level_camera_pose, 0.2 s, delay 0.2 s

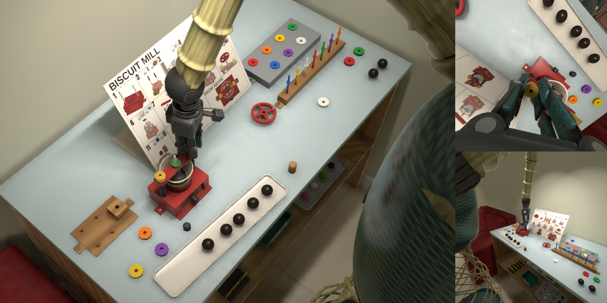R -95 1104 772, -1 100 0, -29 -1 -96, 23. Base. Camera 2062, 0 83 56, 100 0 0
R476776443499600500471499404023 B500500500

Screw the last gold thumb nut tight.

R476776443500600500422500437016
